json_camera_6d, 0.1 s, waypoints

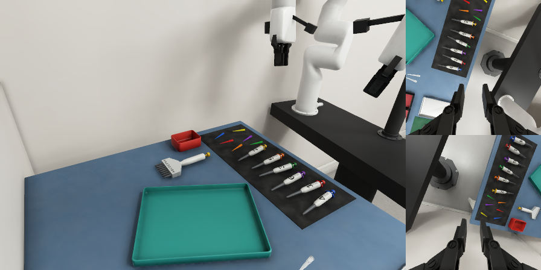R 261 -256 877, 4 97 25, -66 21 -72, 24. L 374 -113 558, -18 69 70, 66 -45 60, 32. Camera 464, 1 -87 -49
{"right": {"position": [0.261, -0.256, 0.877], "rotation": [0.746, 0.139, -0.651, -0.665, 0.213, -0.716], "gripper": 0.024}, "left": {"position": [0.374, -0.113, 0.558], "rotation": [-0.733, -0.569, 0.373, 0.657, -0.450, 0.605], "gripper": 0.032}}

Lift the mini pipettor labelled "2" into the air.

{"right": {"position": [0.190, -0.212, 0.879], "rotation": [0.515, 0.228, -0.826, -0.852, 0.033, -0.522], "gripper": 0.022}, "left": {"position": [0.324, -0.099, 0.612], "rotation": [-0.877, -0.441, 0.189, 0.392, -0.433, 0.812], "gripper": 0.032}}
